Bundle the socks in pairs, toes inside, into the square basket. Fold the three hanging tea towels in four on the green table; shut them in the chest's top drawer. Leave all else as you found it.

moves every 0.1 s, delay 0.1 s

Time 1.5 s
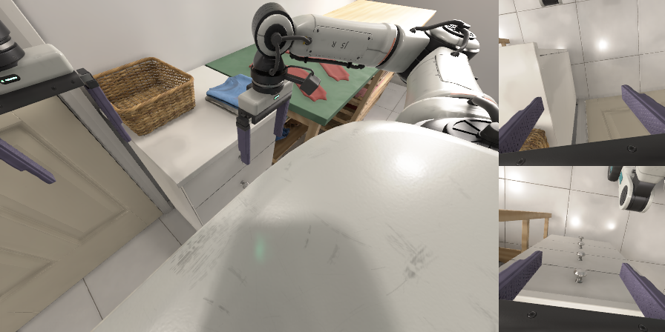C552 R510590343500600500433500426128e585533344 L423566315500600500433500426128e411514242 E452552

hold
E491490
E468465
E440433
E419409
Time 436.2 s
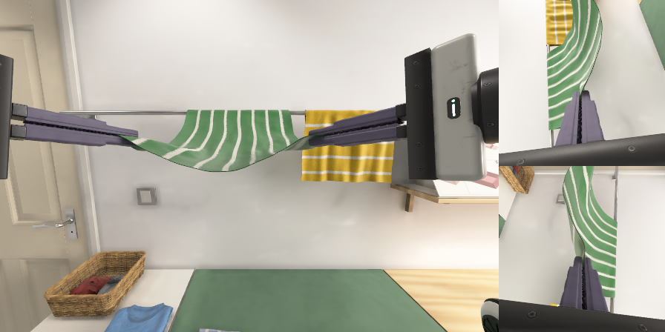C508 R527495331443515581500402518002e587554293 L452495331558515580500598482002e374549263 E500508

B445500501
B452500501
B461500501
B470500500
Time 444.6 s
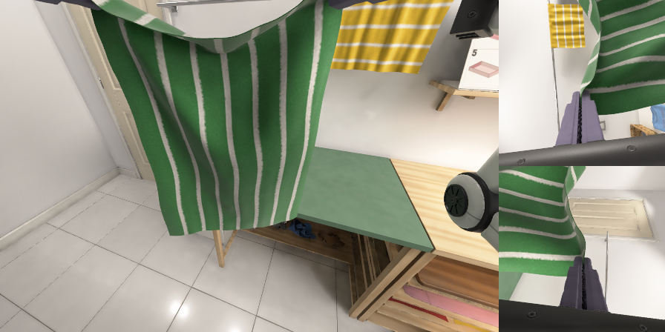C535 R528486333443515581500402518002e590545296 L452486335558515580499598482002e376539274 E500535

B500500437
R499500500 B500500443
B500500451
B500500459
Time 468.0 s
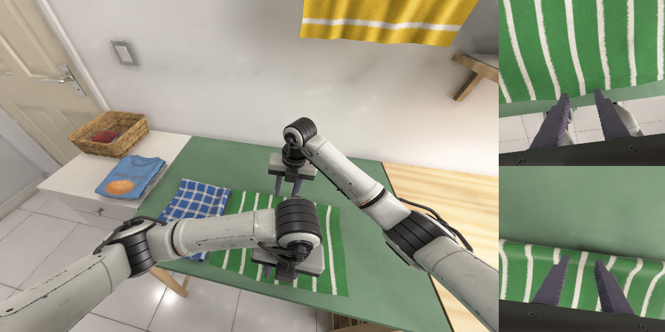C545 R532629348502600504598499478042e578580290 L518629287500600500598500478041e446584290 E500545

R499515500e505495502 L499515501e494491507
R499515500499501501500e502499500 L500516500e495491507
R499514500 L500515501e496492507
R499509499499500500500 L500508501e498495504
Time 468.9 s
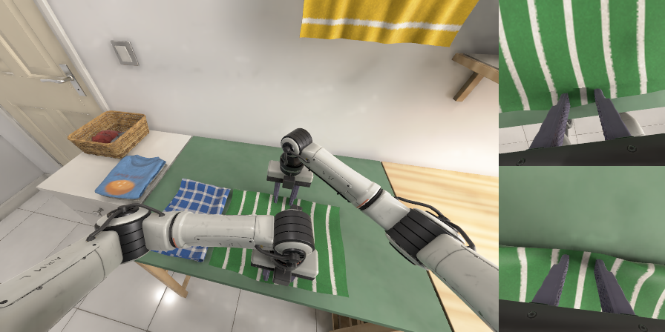C545 R531637348501600502597500478042e578579290 L518637288500600500598500478041e444580293 E500545

R500504500
R500504500 L500502500
R500505500
L500502501
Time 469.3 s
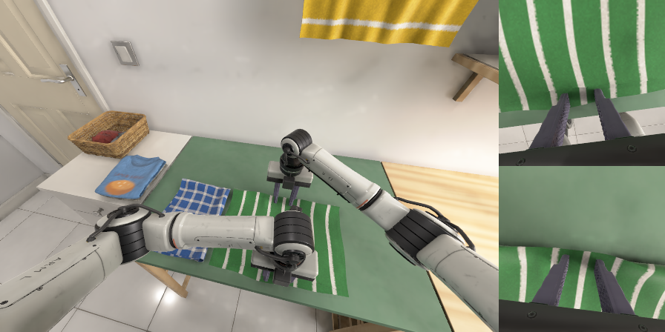C545 R531637348501600502597500478042e578579290 L518637288500600500598500478041e444580293 E500545

R500506500
R500505500
L500503501
hold
L500502501
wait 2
R500505500500500500494 L500502501500500500495
hold
R500505500500500500490 L500502501500500500490
hold
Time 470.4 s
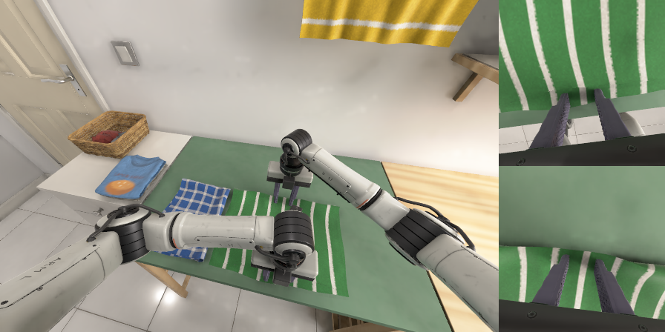C545 R531637349501600502597500478033e578579290 L518637288500600500597500478032e444580293 E500545

R500505500500500500497
hold
R501505500500500500495 L499503501500500500494
hold
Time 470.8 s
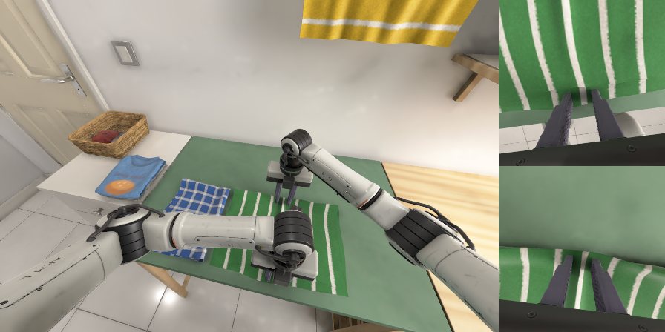C545 R531637349500600502597500478026e578579290 L518637288500600500597500478026e444580293 E500545

hold
L500502500
R501505500499500500494 L500502500500500500495
hold
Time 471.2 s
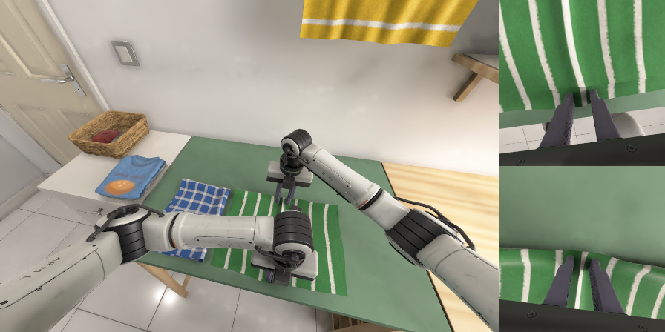C545 R531637349500600502598500478021e578579290 L518637288500600500597500478022e444580293 E500545

R500505499
L500503500
R500505499500500500495 L500503500500500500494
hold
L500503500
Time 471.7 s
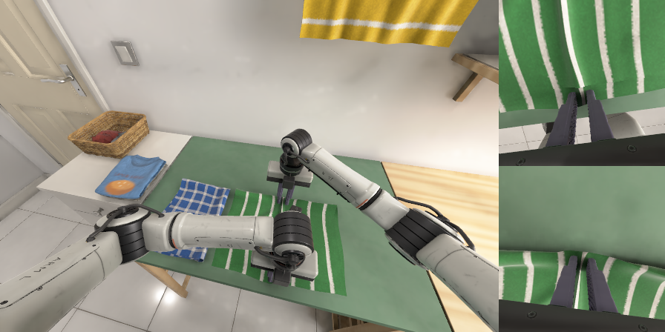C545 R531637349500600502597500478017e578579290 L518637288500600501597500478017e444580293 E500545

R501506499 L500503500499500500500
R501506499500500500494 L500502500499500500494
L500503500
R500506499
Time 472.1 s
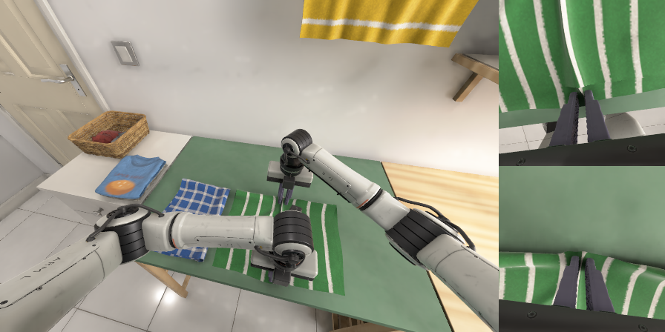C545 R532637349500600502597500478012e579579290 L518637288500600500597500478012e444580293 E500545

hold
R500505499499500500496 L501503500499500500496
hold
hold
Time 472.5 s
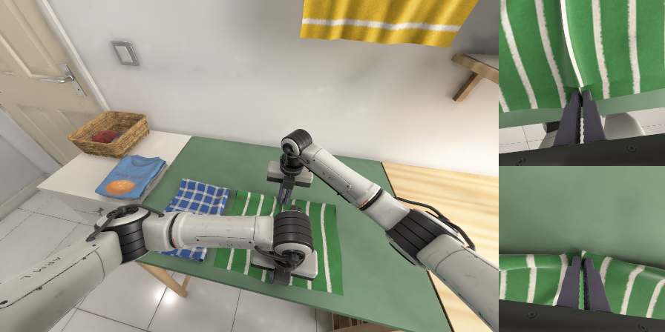C545 R532637349501600502597500478007e578579290 L518637288500600500598500478006e444580293 E500545

hold
L501503500500500500495
hold
hold
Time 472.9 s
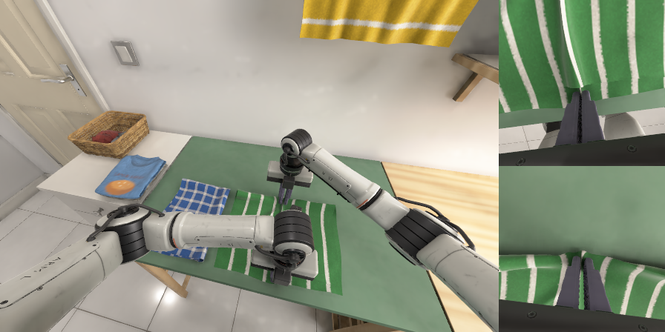C545 R532637349501600502597500478007e578579290 L518637288500600500598501478003e444580293 E500545

hold
hold
hold
L500504500
hold
L500503500
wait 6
L500504500
hold
hold
L500503500
hold
hold
hold
hold
hold
L500504500
hold
L500503500
hold
hold
hold
hold
L500504500
hold
L500503500
hold
hold
hold
hold
L500504500
hold
L500503500
hold
hold
hold
hold
L500504500
hold
L500503500
hold
hold
hold
L500504500
hold
L500503500
hold
hold
hold
hold
R500501499 L500499500
R500497499500499500500 L500495500
R501492500 L500490500
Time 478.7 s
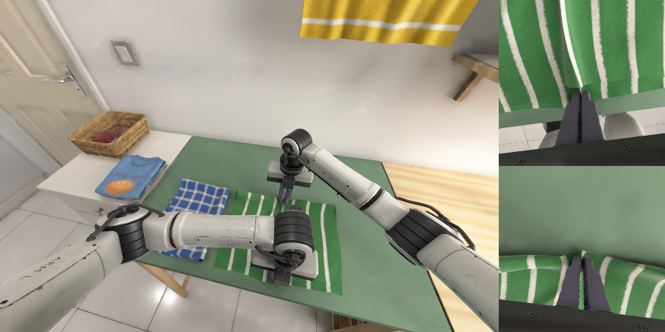C545 R531637348501600502598500478007e579579290 L518636288500600500598500478003e444579293 E500545

R501488500501500500500 L500488499e500490506
R501489500 L500489499e499487508
R501491500501500500495 L500491500499500500500e499489507
R500495501 L500495499e499494504
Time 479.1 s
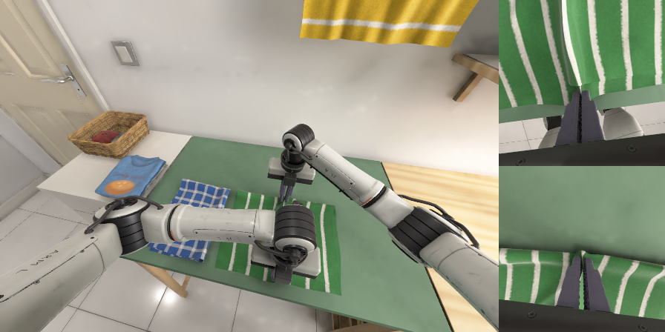C545 R532632348500600503598500478007e580578290 L518632288500600500597500478003e444575296 E500545

hold
L500500500
hold
R500500500500500500500
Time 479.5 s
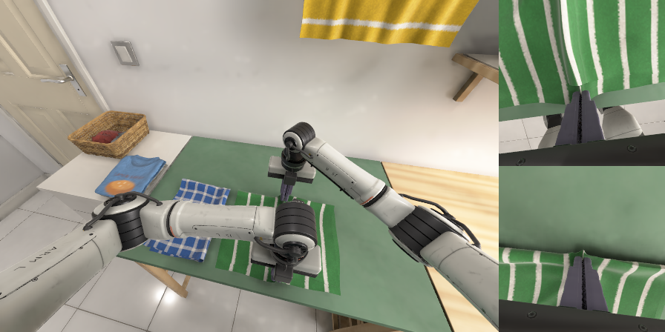C545 R532632348501600503598500478002e580578290 L518631287500600499598500478003e444575296 E500545

hold
hold
R501499501 L500499500
R501492501501500500500e505494503 L500492500501500500500e499491506
R500484500502500500500e508489505 L500483499502500499500e500481511
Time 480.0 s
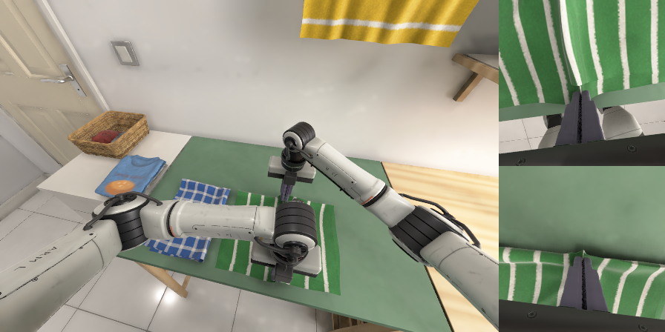C545 R532631348500600503598500478002e581577291 L518631287500600500598500478003e444573298 E500545

R500478500502500499500e507488506 L499479498e500476512
R500476500502500499500e507486506 L499478499501500500500e501475512
R500475501503500499500e509483507 L499476499502500500500e503478509
R500474501503500500500e509480507 L500474499502500500500e503477508
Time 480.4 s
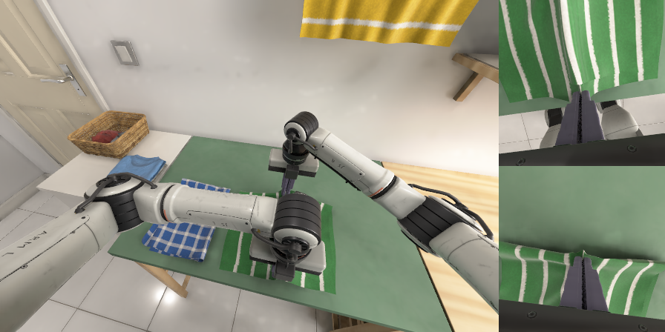C545 R532621348502600507598500478002e584570294 L518621287501600503598500478003e445562302 E500545

R501473501503500500500e510476508 L500473499501500500500e503473508
R501471501503500499500e511472508 L501472499501500500500e503469509
R501470500e510470508 L501471498502500500500e504467508
R502468500502500500500e510468507 L502469499502500500500e504465506
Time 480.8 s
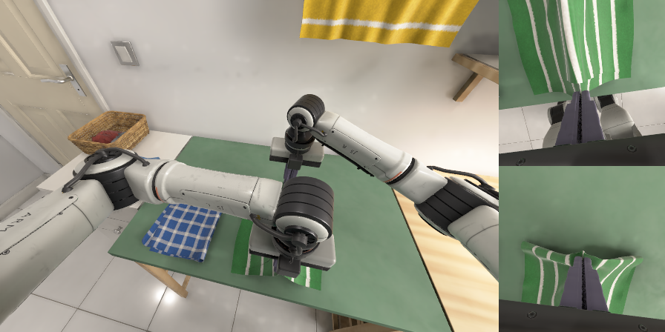C545 R532609348503599511598500478002e589559297 L518609287502600506598500478003e446549306 E500545

R504468500502500500500e511467505 L503469499502500499500e505465504
R505469499502500500500e510468503 L504470498e507471503
R506472499502500500500e507475502 L505473498501500500500e507473500
R506475500502500499500e507478500 L506476499502500500500e508472499
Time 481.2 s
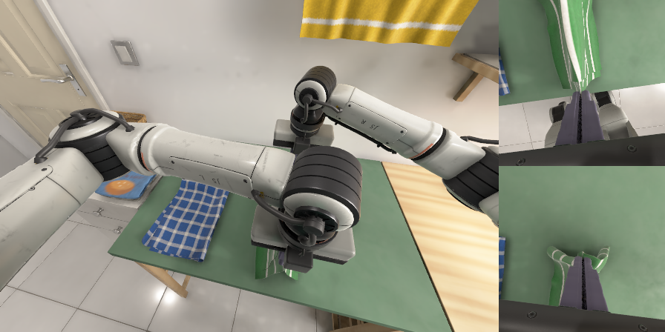C545 R534595348503599515598500478002e593546298 L519595287503600509598500478003e448535307 E500545

R508480499502500499500e508480498 L508480498e507478498
R510484498e510486497 L509485497501500500500e511487498
R514488498 L514489497
R517492498 L517492497
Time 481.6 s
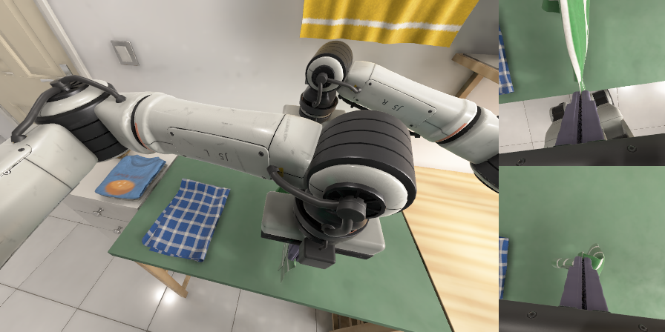C545 R538587347504599516598500478002e597539297 L523587286503599512598500478003e454528306 E500545

R512496498 L511496497
hold
hold
hold
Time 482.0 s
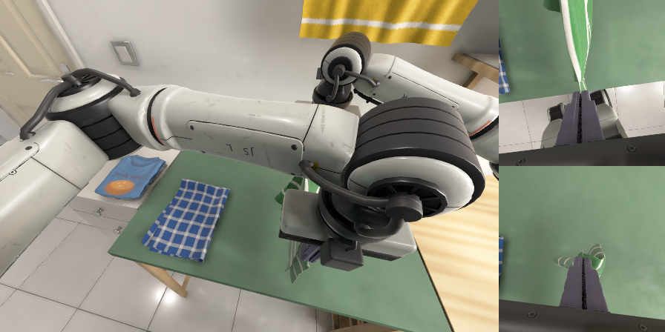C545 R541585346504599516598500478002e599539296 L527585285503599512598500478003e456527306 E500545

hold
hold
hold
hold
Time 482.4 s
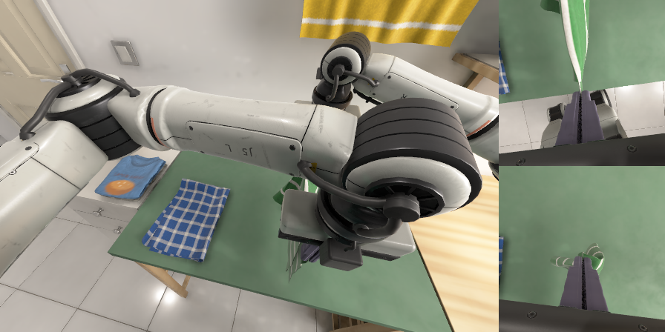C545 R541585346504599516598500478002e599539296 L527585285503599512598500478003e456527306 E500545

hold
hold
hold
R500500501501500500500
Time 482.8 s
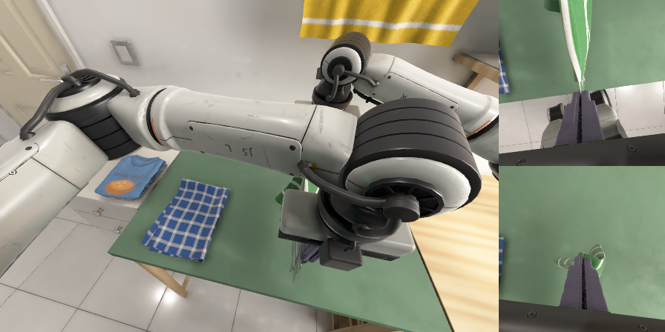C545 R541585346504599516598500478002e599539296 L527585285503599512598500478003e456527306 E500545

hold
hold
hold
hold
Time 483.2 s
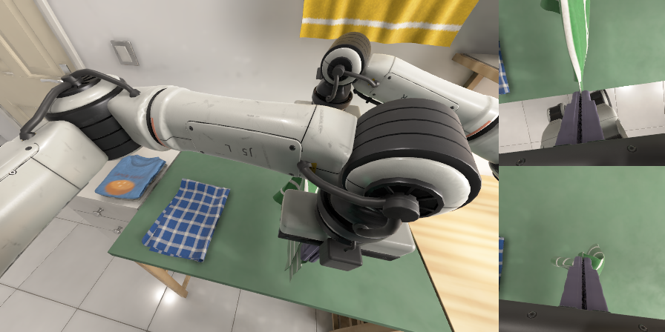C545 R541585346504599517598500478002e599539296 L527585285503599512598500478003e456527306 E500545

hold
hold
hold
hold
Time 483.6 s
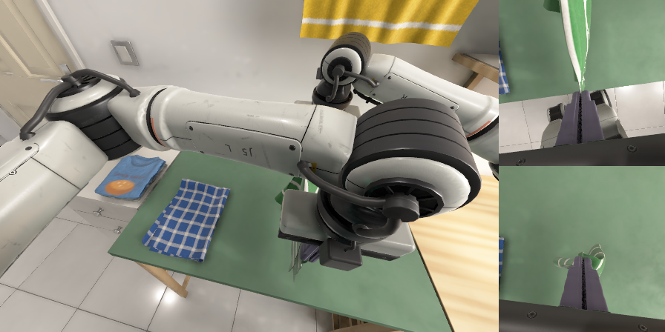C545 R541585346504599517598500478002e599539296 L527585285503599512598500478003e456527306 E500545

hold
hold
hold
hold
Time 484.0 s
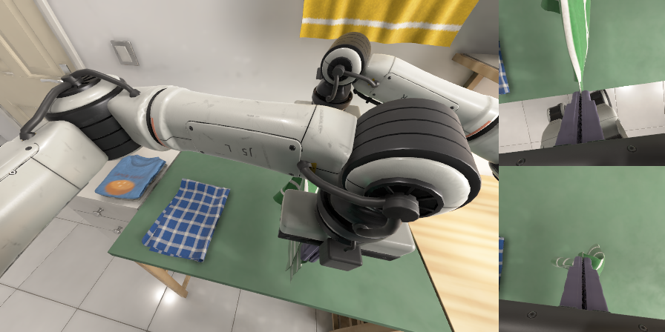C545 R541585346504599517598500478002e599539296 L527585285503599512598500478003e456527306 E500545

hold
hold
hold
R493500502e494493504 L493500502500500499500
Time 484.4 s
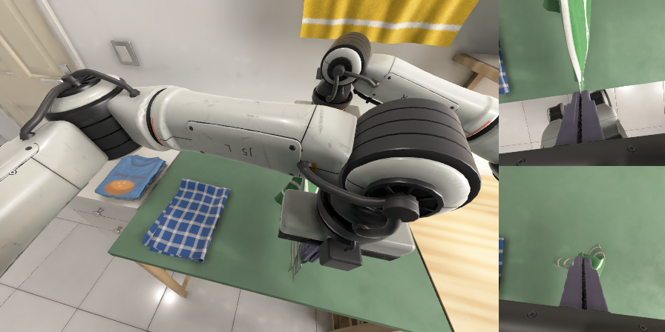C545 R541585346504599517598500478002e599539296 L527585285503599512598500478003e456527306 E500545

R484500504501500499500e490488506 L485500504
R480499505502500498500e485491508 L480499505500500499500
R479499505502500498500e482494509 L479500505500500499500
R478500505502500498500 L478501505499500499500
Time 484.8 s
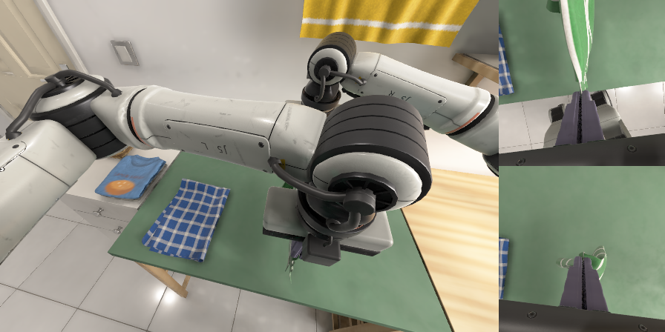C545 R535586348506598518597498478002e593535299 L521586287505599512597498478003e447528307 E500545

R477500506502500499500 L477500505499500499500
R476500506503501499500 L476499506500500499500
R475499505503501498500 L475500506500501499500
R474499506503500498500 L474500506500501499500
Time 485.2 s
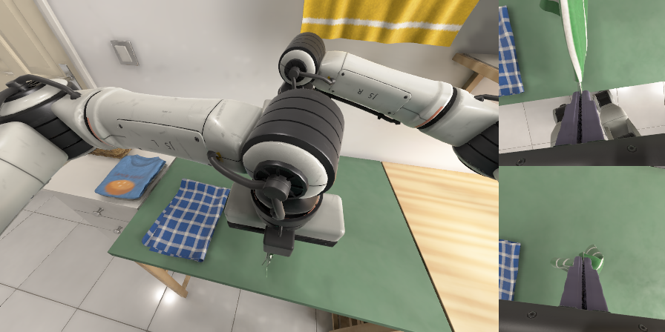C545 R524585350508597521597497476002e582534303 L510585290507599512597496477003e434530307 E500545

R473500506502500498500 L474500506500500499500
R474501506502500498500 L474501506501500499500
R474501506503500499500 L474501506501500499500
R474501506503500499500 L474501506501500499500
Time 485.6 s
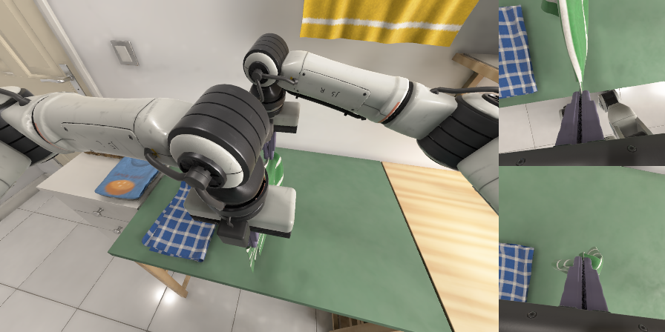C545 R512585353512597523597494476002e570533306 L498586292510599513597494477003e419532305 E500545

R474501506503500498500 L474502506501500499500
R474502507503500498500 L475503506501500499500
R475503506503500499500 L475503506501500499500
R476503506503500499500 L476503506501500499500
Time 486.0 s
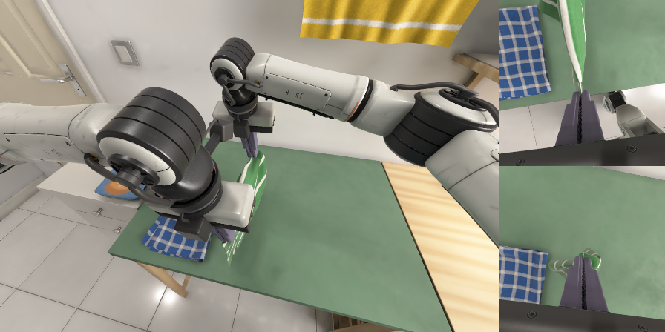C545 R501586356514595527597492476002e557532306 L487587295512598514597492476003e405534299 E500545

R477503506503500499500 L477504506501500499500
R478504506503500499500 L478504505501500499500
R479504506502500499500 L479503504501500499500
R480503505502500499500 L480503504501500499500
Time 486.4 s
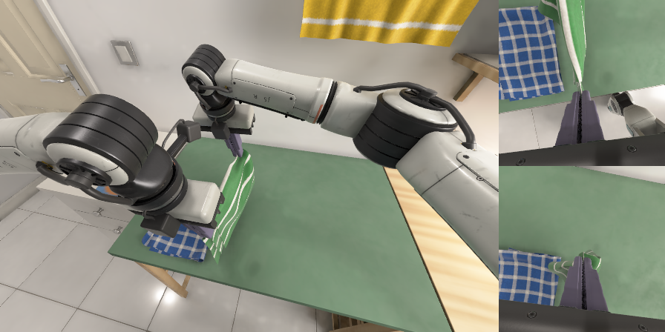C545 R491588358516594530596491475002e545532305 L477588298514598516597490476003e393536292 E500545

R483503504502500499500 L483503504501500499500
R490502503502500499500 L490502502
hold
hold
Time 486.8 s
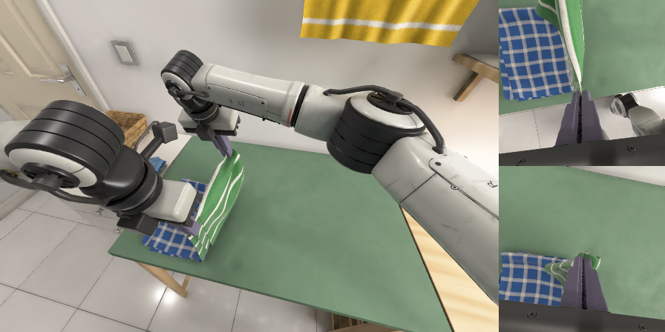C545 R485589360518593532596490474002e539532303 L471589299515597517597489476003e387538287 E500545

hold
R501509499500499502500 L501509499501500502500
R502518499500499503500 L502517499501500504500
R505519499499499504500 L506518499501500505500
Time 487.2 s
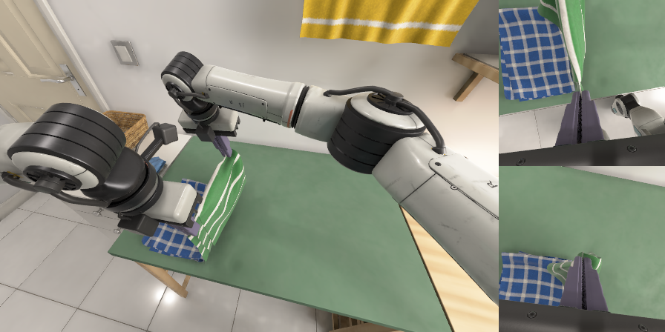C545 R485592360516593532597492475002e542534304 L471592299513597518597492476003e389539289 E500545

R507516498499498505500 L509515498501499505500
R514512497499498506500 L514511497500499506500
R520509496498498507500 L520508495500499506500
R523509495497498507500 L523508495500498507500
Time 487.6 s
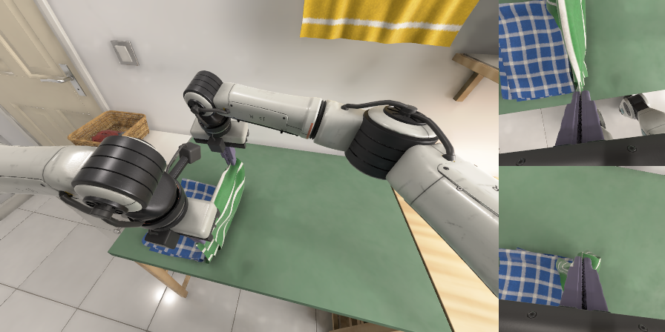C545 R490598359507595531597500478002e555539306 L476598298504598519597500477003e402541298 E500545

R524510494497498507500 L523510495499499506500
R523512495497499505500 L523512495498499505500e536501515
R522514495497499504500 L522514494498499503500e532495511
R521516495498499503500 L521516495498500503500e529493509
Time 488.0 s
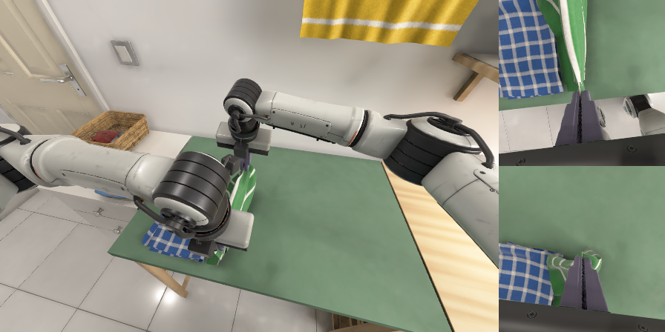C545 R500603356498596527598508480002e571543305 L487603296495598517597509479003e419541305 E500545

R521518495498499503500 L521517495497500503500e527501507
R521519496498499503500 L521518495497500502500
R521519495498500503500 L520519496498500502500
R521519495498500502500 L521519495498500502500
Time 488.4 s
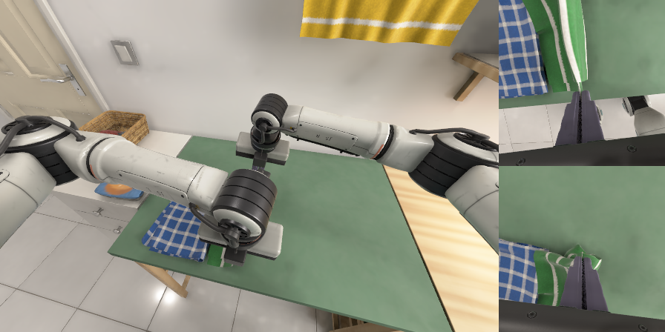C545 R509611354493597525597512481002e582548302 L496611293490599513597512479003e432543307 E500545

R521519495497499502500 L521519495498500502500
R520519496497500502500 L520519496498500501500
R519519496497500501500 L519519496498500501500
R519519496498500501500 L519518496
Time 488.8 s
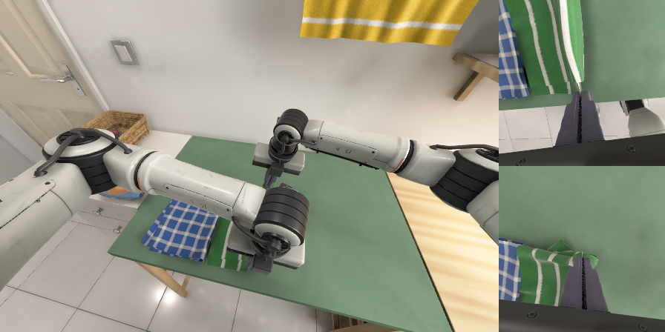C545 R518619352490597521597515480002e590553298 L505620291487599510597515479003e443548306 E500545

R519518496498500501500 L518517496499500501500
R519517496498500501500 L518516495498500501500
R519515496498500501500 L519515496
R518514496497500500500 L519514496498500499500
